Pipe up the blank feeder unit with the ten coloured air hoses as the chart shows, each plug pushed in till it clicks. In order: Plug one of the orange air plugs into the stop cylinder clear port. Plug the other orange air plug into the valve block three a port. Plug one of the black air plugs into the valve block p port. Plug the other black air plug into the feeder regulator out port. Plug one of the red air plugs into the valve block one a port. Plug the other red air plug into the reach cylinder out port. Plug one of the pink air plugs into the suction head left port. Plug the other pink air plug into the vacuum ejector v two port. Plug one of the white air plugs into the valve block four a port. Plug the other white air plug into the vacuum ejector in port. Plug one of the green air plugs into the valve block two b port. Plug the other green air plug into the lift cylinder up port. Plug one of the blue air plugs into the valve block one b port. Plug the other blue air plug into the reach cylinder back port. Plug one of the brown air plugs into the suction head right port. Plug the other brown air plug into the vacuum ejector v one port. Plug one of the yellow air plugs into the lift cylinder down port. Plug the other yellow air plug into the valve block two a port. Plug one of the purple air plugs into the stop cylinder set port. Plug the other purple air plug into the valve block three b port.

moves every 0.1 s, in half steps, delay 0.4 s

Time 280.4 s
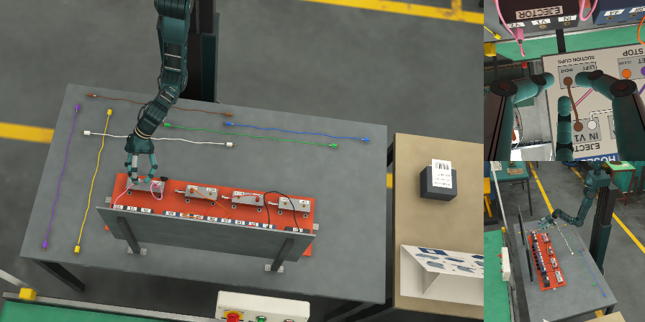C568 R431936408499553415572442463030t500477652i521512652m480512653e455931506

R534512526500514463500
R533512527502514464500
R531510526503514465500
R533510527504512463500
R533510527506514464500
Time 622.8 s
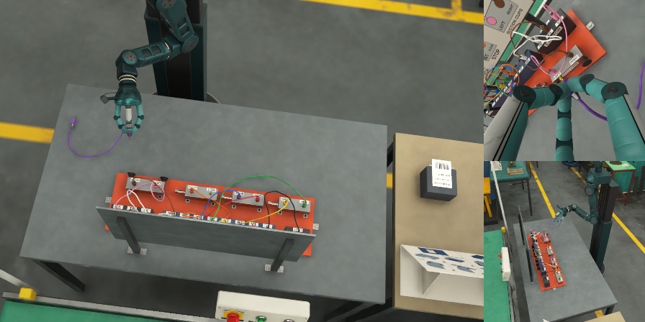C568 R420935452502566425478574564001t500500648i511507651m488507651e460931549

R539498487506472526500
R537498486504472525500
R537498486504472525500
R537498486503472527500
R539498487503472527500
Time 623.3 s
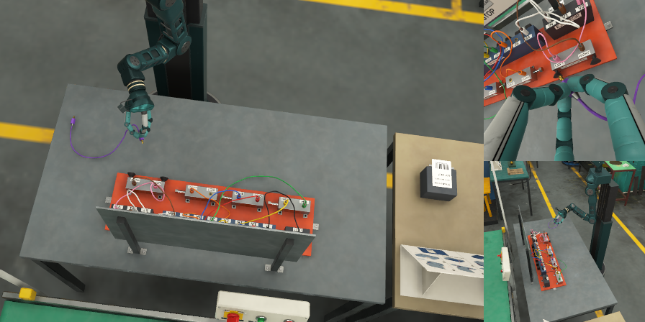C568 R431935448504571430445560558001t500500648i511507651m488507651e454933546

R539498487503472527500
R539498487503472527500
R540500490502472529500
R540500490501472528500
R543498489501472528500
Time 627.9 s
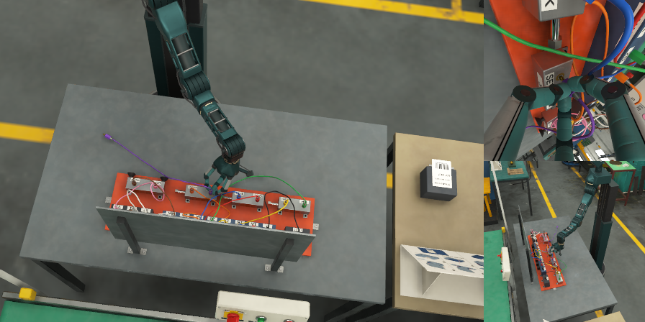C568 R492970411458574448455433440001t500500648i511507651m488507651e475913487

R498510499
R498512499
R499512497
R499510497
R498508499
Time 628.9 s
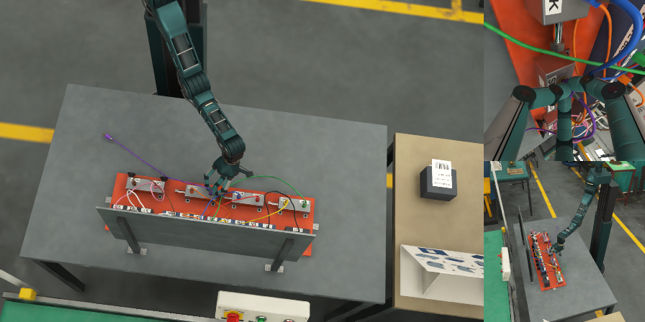C568 R493971411458574448455433441002t500501647i511507651m488507651e475912487

Rt500506495i480488486m520489486
Rt500491501i494497496m506497496
R500500500t500482504i505503501m495503501
Rt500480505i507504502m493504502
Ri508505503m492504503
Rt500493502i505503502m495503502
Rt500494502i501501500m499501500
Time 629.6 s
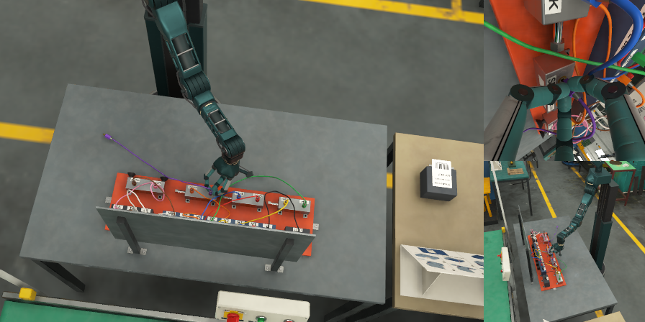C568 R492971411458574448455433440007t500493649i512507650m488507650e475913487

Rt500493503
R500500500t500492503
R500498500501500498500
R498498499508500493500t500492503
R496498495517500486500t500492503
R493498492521500482500
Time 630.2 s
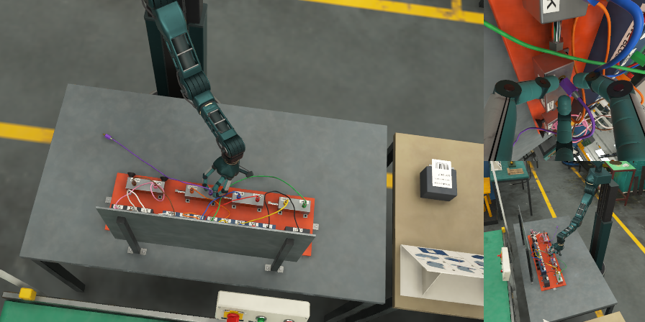C568 R492970411458574448455433441023t500483651i518510652m482511652e475912487

R491500491524498481500
R491500491524498481500
R493500492522500480500
R493500492520500484500t500497501
R494498494516498488500t500498500
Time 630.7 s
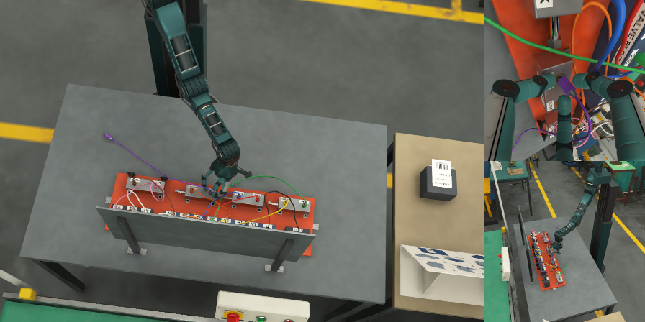C568 R492969410466584457449445433026t500478653i518510652m482511652e472908481

R497498496508500493500t500499500
Rt500503499
Rt500504499
Rt500506499i498499500m502499500
Rt500507499i496498500m504498500
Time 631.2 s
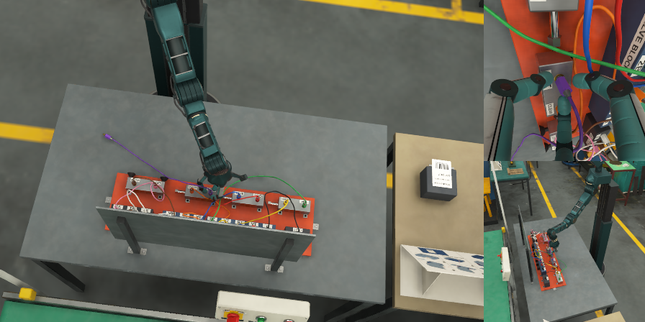C568 R490970409479594472444465425028t500474654i518510652m482511652e470901473

Rt500506499
Rt500505500i496498500m504498500
Rt500505500i496498500m504498500
Rt500499500i496498500m504498500
Rt500499500i496498500m504498500
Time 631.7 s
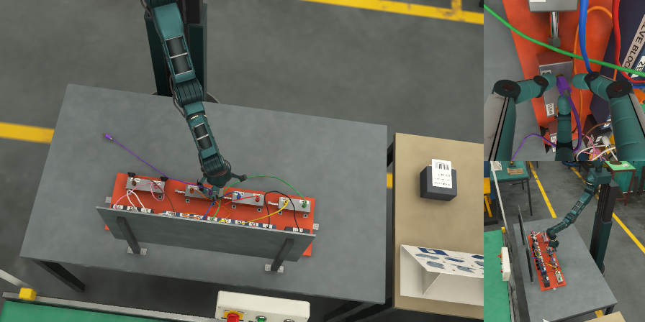C568 R490969409479594473443466425022t500481653i517510652m483510652e470901472

Rt500505498i495497497m505497497
Rt500516493i483490489m517490489
Rt500524487i473485480m527485480
Rt500526484i471483476m529483476
R498502499501500498500
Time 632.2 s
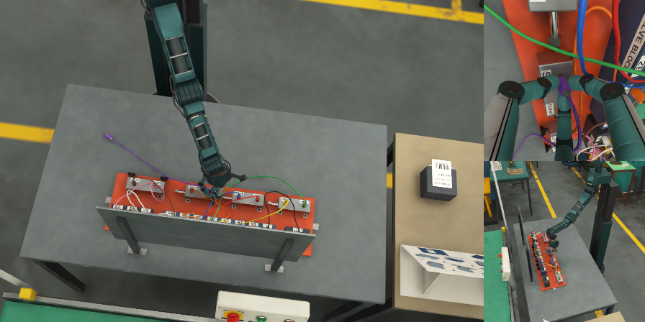C568 R490969409479594473443466425012t500484653i512507653m488507653e470901472

R497504498502500497500
R497508496i472484477m528484477
R497514496t500524485
R496518495
R496522495
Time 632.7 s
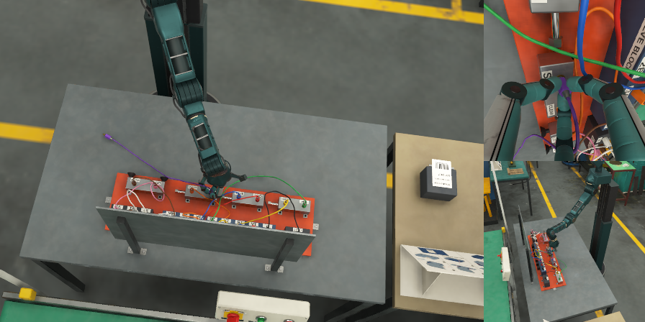C568 R491970409481594474443467425008t500487652i510506651m489506651e469900472

R496524495
R495526497
hold
hold
R496512495
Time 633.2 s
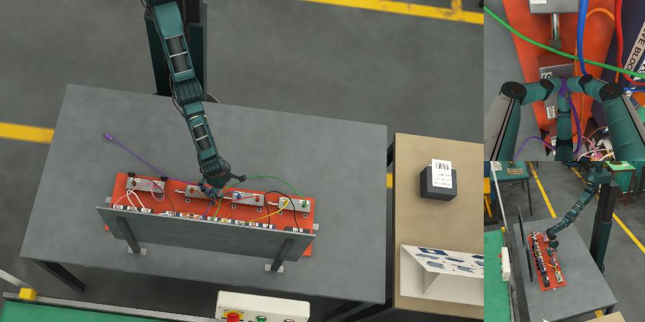C568 R491971409481595474443468425008t500487651i510506651m489506651e469899471

R497504498
R497500498
R498496499
R498494499
hold
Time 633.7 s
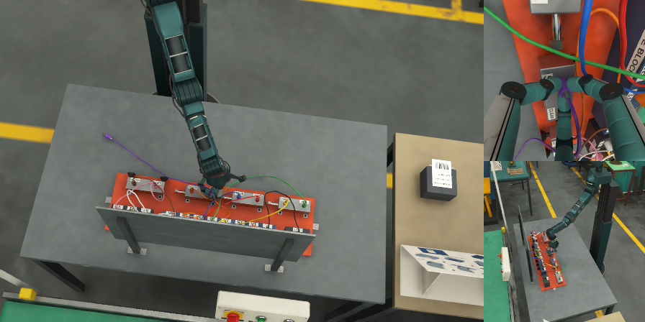C568 R491971409481595474443468425008t500487651i510506651m489506651e469899471

hold
R498502499
R498508499t500524486i472484478m528484479
Rt500517491i480488486m521488486
R497508498t500503497i495497496m506497496
Rt500493501i506504501m494503501
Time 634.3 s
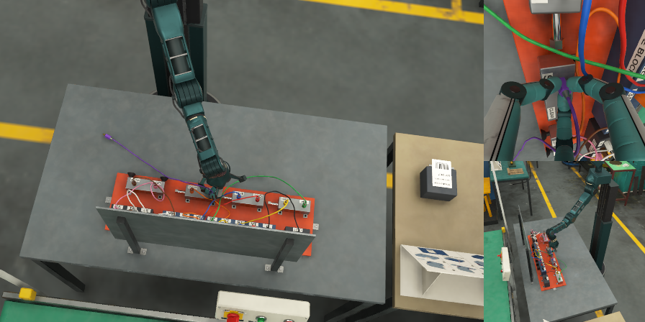C568 R491971409481595474443468425008t500487651i510506651m489506651e469900472

Rt500492501i508505501m492504501
Rt500492502i508505502m492505502
Rt500492502i505503501m496503501
Rt500492503i501501501
Rt500491503m501500500
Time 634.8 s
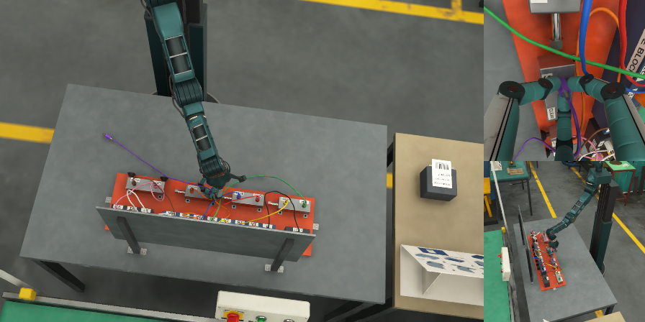C568 R490972409481595474443467425013t500485651i513507651m487508651e469900471

hold
R501508503t500491504i499500500
Rt500490504
hold
R503506504t500487504i502501499m498501500
R505488507t500486504
R507470516t500486504i502501500
R506450522497500498500t500493502
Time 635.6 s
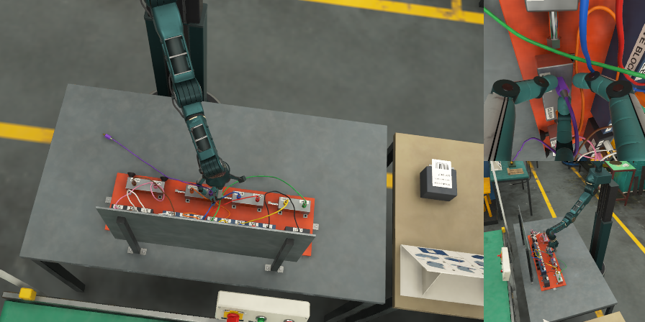C568 R490971408481594473443467425024t500481651i518510653m482510652e469899471

R500440525490500497500t500505499
R493452526481498494500t500508498
R490468522469498490500t500508498
R485470524466500488500
R478464527465500490500t500502499
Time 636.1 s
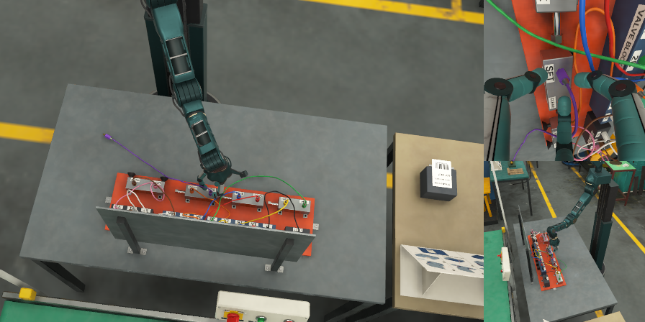C568 R491962412482594470442466426035t500468655i520512653m480512652e468907477

R472460530464496494500
R467458534463492500500
R463456539464490507500
R457456540465488510500
R452456542467488514500
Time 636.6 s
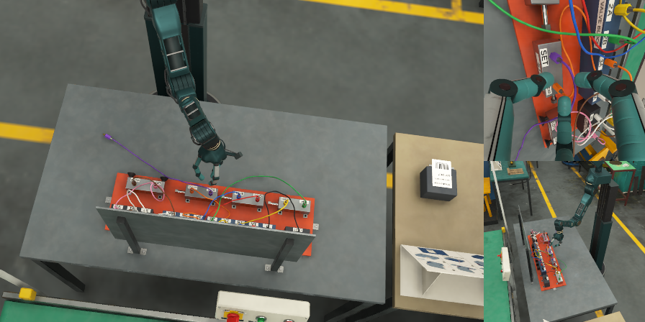C568 R487951418491582443440450437030t500477652i520512653m480512652e460923496

R444456542468488517500
R440458547470486513500
R438458546472486510500
R447464537478492506500
R462474527485496503500
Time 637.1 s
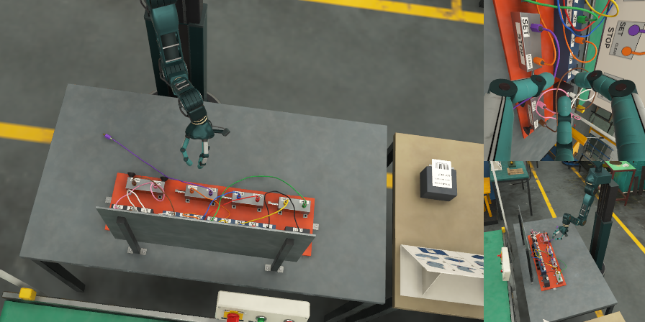C568 R475939428493559420452427451030t500477652i520512653m480512652e453931516

R481488514
hold
hold
hold
hold
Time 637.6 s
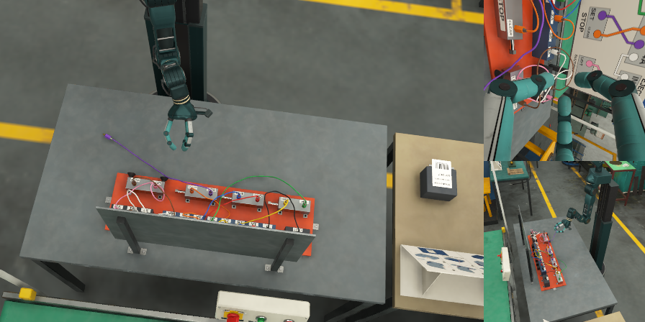C568 R463930437497544410459418461030t500477652i520512653m480512652e447933529

B497500496
B488500485
B475501470
R499496506 B463501455
R498494512 B453502443
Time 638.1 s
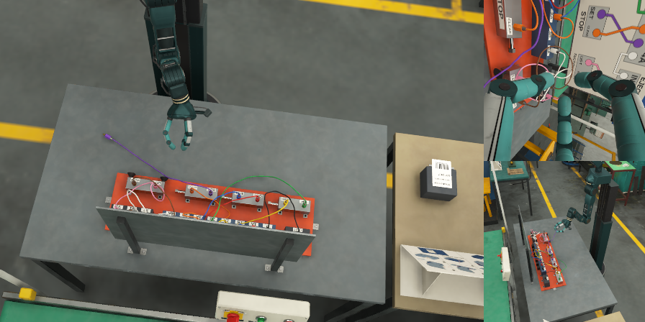C568 R463930437496544410459418461030t500477652i520512653m480512652e447934530

B446503433
R500498504 B442504428
B442504428
B444504432
B450503440
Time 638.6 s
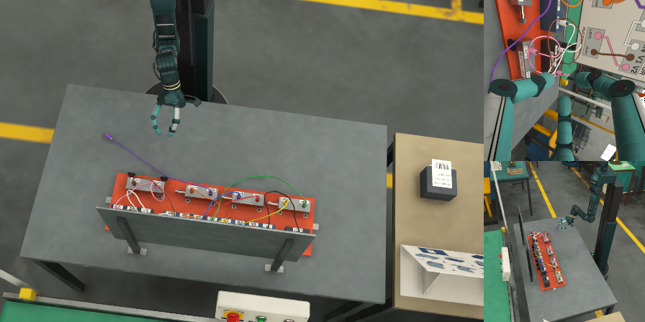C568 R446930456481544412453418469030t500477652i520512653m480512652e447934551

B459502451
B470501464
R499504493 B482501478
B493501493
R498504492 B500501505
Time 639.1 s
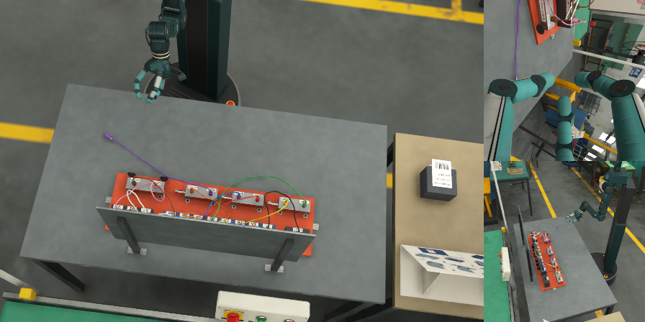C568 R429930488461544419447417481030t500477652i520512653m480512652e453934578

B501501514
B501501522
R503498502 B500501530
R505498503 B500501537
B500501544
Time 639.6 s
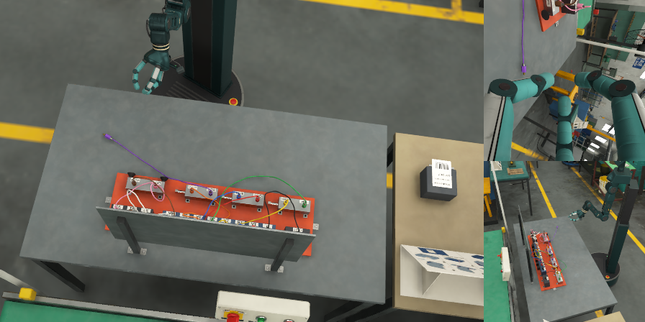C568 R429930491459544420446418482030t500477652i520512653m480512652e455934583

B500501550
B500501557
B500501563
B500501568
B499501572
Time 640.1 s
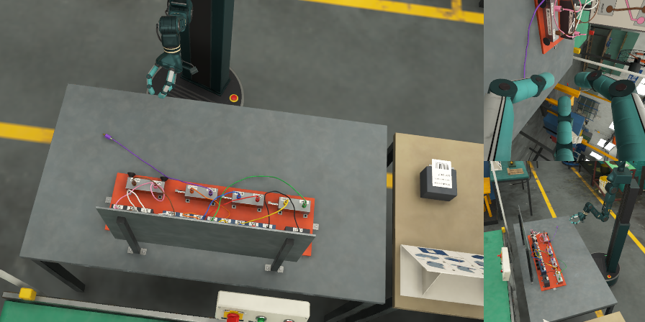C568 R446930487471544415450418474030t500477652i520512653m480512652e458934581

R502500501 B499501576
B499501580
R500500500500498500500 B500501582
B500501583
B500501584
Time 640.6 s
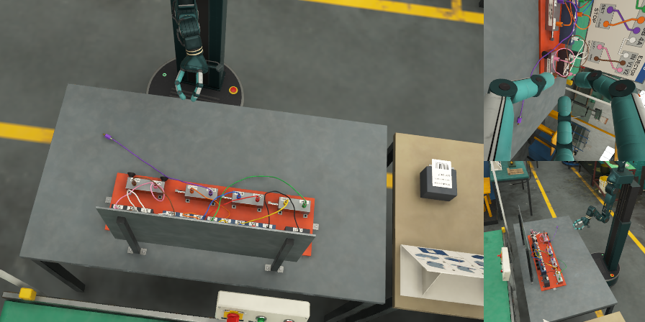C568 R477930486493544411458418462030t500477652i520512653m480512652e464934580

B499501585
R502500501 B499501585
B499501583
B499501581
B499501579
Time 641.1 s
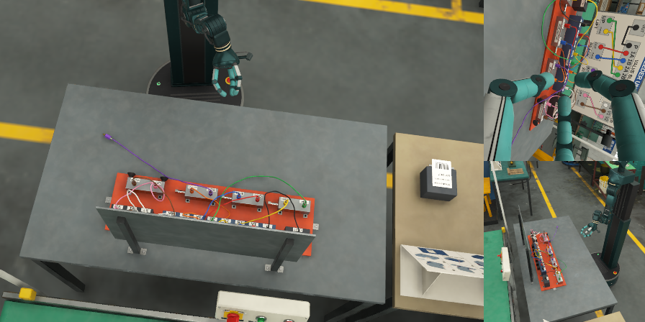C568 R513930494522544413472418451030t500477652i520512653m480512652e472934580

B499501575
B499501571
B499501566
B499501561
R498498499 B499501554
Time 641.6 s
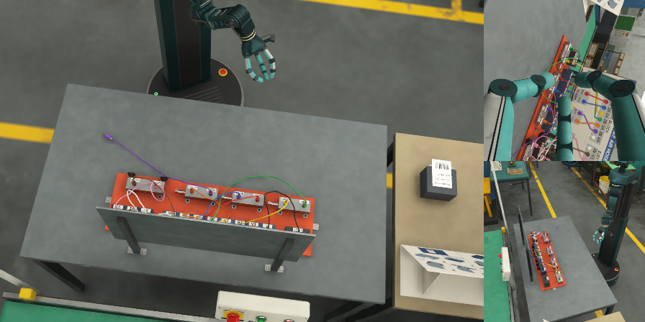C568 R541930511544544422486418445030t500477652i520512653m480512652e478934582

B499501548
B499501541
B500501534
B500501526
B499501518
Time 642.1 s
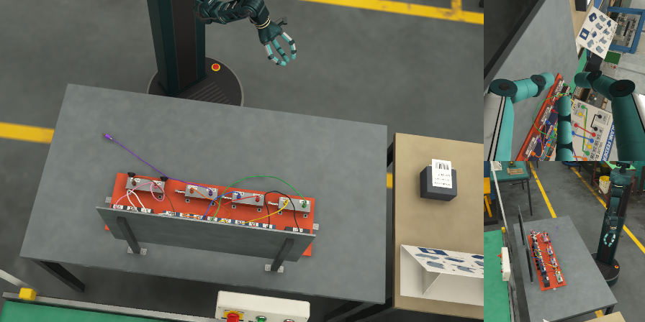C568 R562930532562544435500417443030t500477652i520512653m480512652e484934586

R499502497500502500500 B499501510
B501501503
R498500499 B505501492
B513501479
B521501464
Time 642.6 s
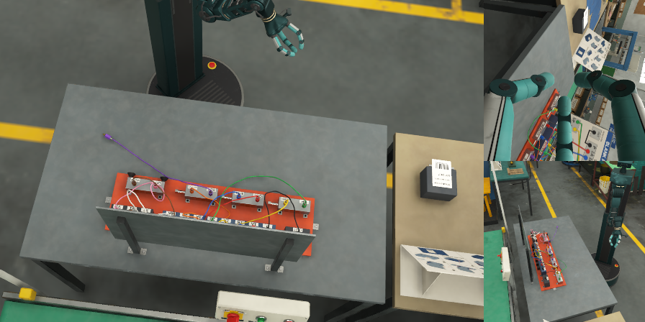C568 R568930540567544441504417444030t500477652i520512653m480512652e486934588

R504502493 B529500447
B535498432
B541497422
R497500496 B547496417
B551495413
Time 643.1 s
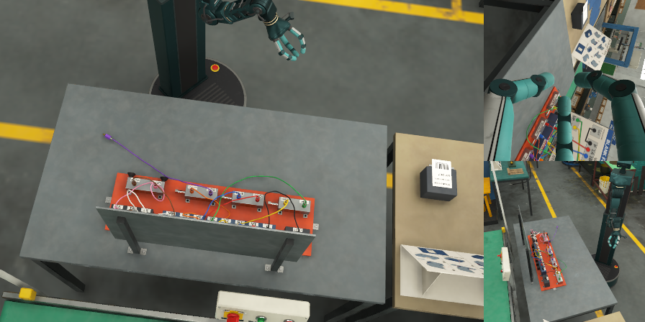C568 R569930529564544437501417444030t500477652i520512653m480512652e490934580

B554494410
B555494409
B556494411
B555493414
B553494419
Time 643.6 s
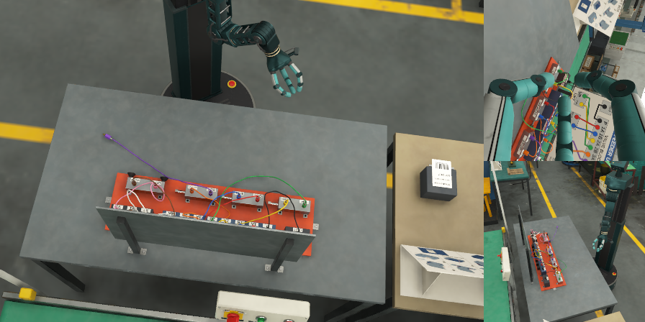C568 R562930490547544424488417445030t500477652i520512653m480512652e497934561

R497500501 B549494427
B544495435
B539495445
R500498504 B533496457
B525497468
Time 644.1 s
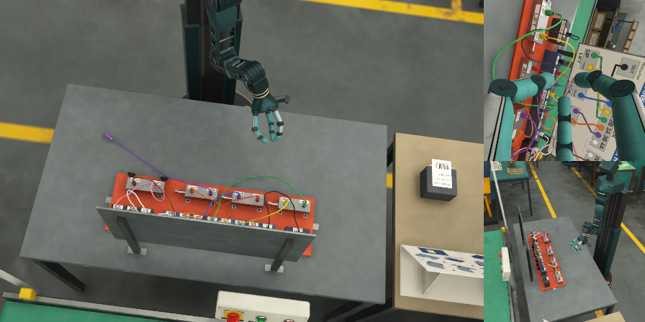C568 R537930439519544412470418452030t500477652i520512653m480512652e499934526

B517497480
R502498505 B509497490
R503496506
hold
hold
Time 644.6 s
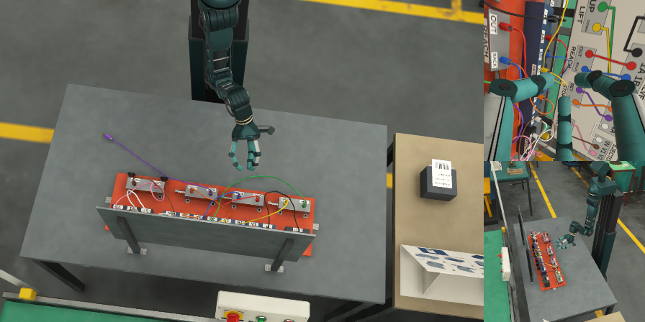C568 R519931417505544411463418457030t500477652i520512653m480512652e495934509

hold
R499502497
hold
hold
hold
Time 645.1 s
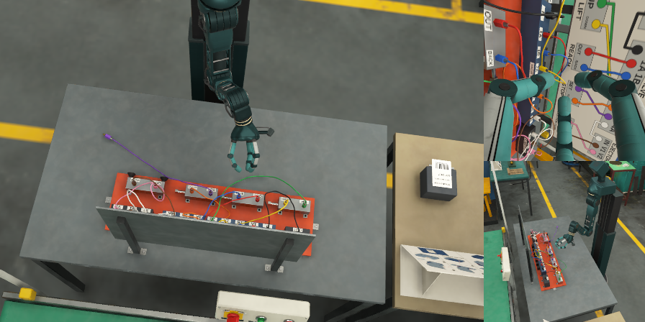C568 R520930417505544410463417457030t500477652i520512653m480512652e495934508

hold
R480504507501496503500 B500500500
R454510513502494505500
R429516520499492511500
R414518528494490515500
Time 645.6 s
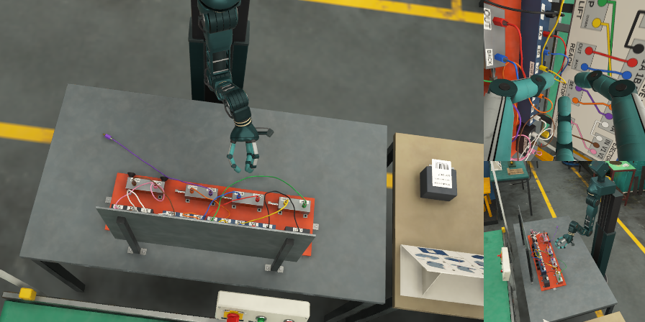C568 R519930417505544410463417457030t500477652i520512653m480512652e495934508

R404520533492490523500
R401522534495492529500
R406520530501494535500
R416518524506494538500
R428516519511494538500
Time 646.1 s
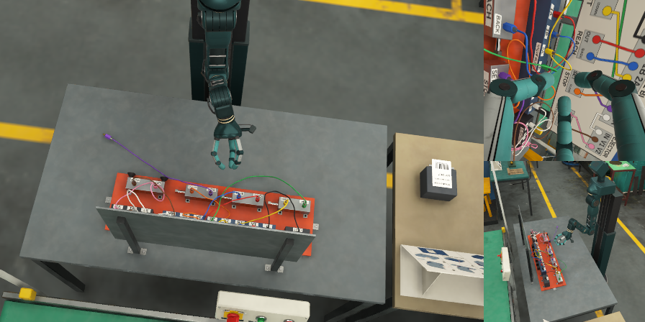C568 R501934423507542410476413457030t500477652i520512653m480512652e494933521

R435514519514496537500
R440512517513498539500
R447510517513498539500
R452510517514496537500
R454510513516496537500
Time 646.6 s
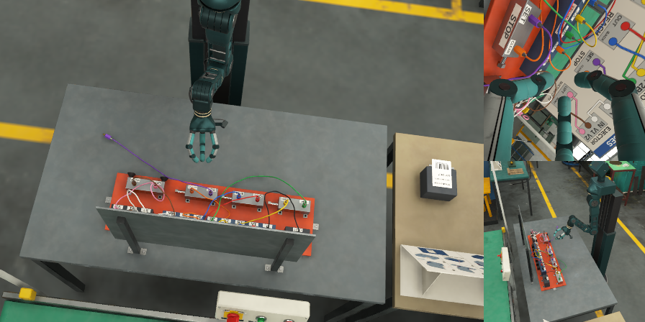C568 R481939429500547412505412453030t500477652i520512653m480512652e496933524

R455510511519496536500
R457508511520496534500
R459506512524496531500
R460506510526494528500
R462508511528494527500
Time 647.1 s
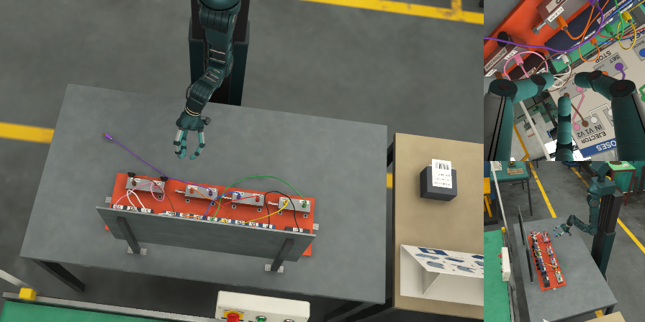C568 R465942434485557420539429442030t500477652i520512653m480512652e496933523

R462508511528496527500
R462508511528496527500
R460508510530496524500
R460508510531496522500
R463506509532496520500
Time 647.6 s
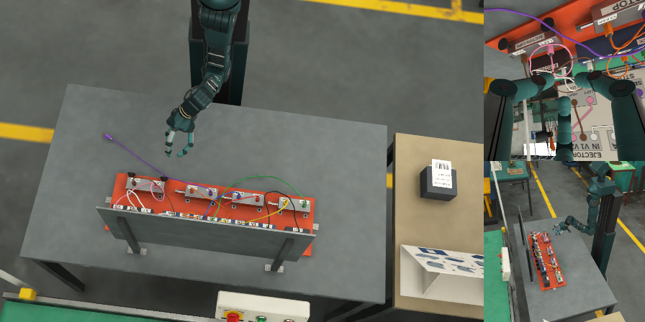C568 R454944438472569434558457430030t500477652i520512653m480512652e494934517

R463506509536498518500
R461506508537498516500
R461508508537500511500
R461508508538502510500
R460508510537504507500
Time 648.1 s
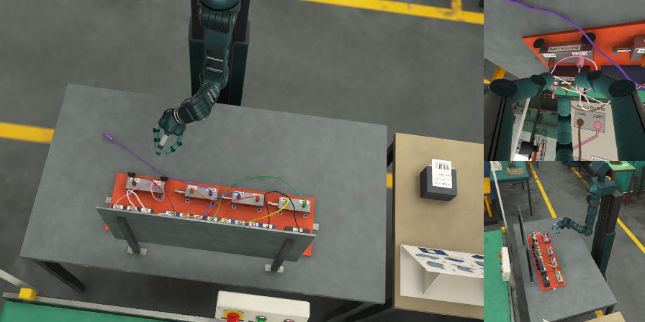C568 R443947441460580455566491425030t500477652i520512653m480512652e492934508

R460508510538504505500
R460508510538506505500
R461508508537508503500
R458510509538508501500
R456512510538510501500
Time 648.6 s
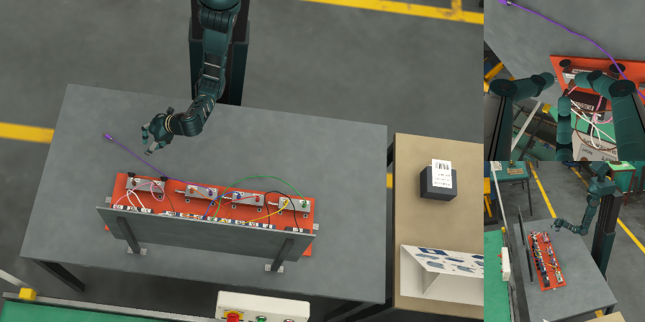C568 R432949444453587485565523427030t500477652i520512653m480512652e488932497

R456512510537512500500
R455514511536510502500
R446522516532500509500
R438534521531488515500
R442552523529484518500
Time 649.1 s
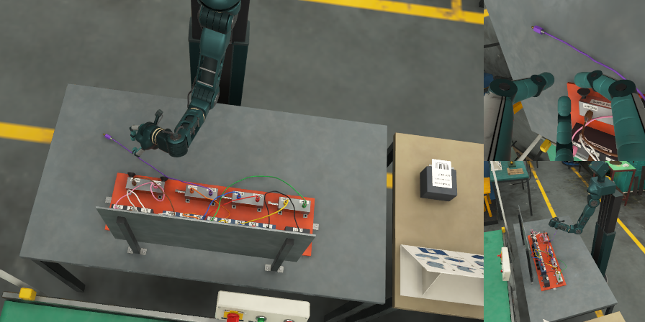C568 R421952448452586521558548435030t500477652i520512653m480512652e482928484

R450570520528482520500
R459580521524484518500
R467580518520486513500
R475564516511492509500
R482546513503496502500
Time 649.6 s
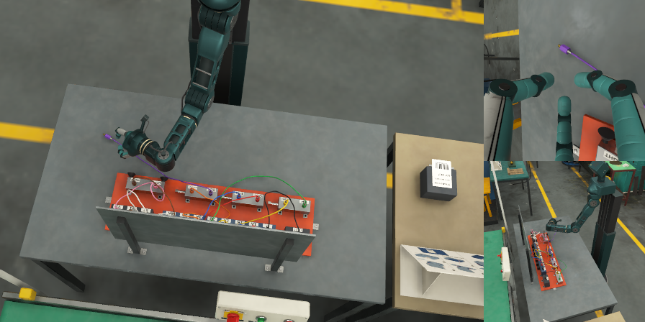C568 R406963454440570540555572457030t500477652i520512653m480512652e478926482

R490522506
R498508503
hold
hold
R489500517500498500500
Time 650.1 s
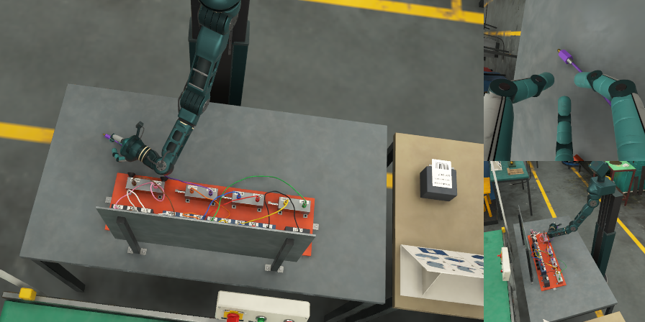C568 R399977457433561542552579468030t500477652i520512653m480512652e475924479

R474500534500494500500
R468504546500494500500
R469508544499494502500
R474516534
R482518520
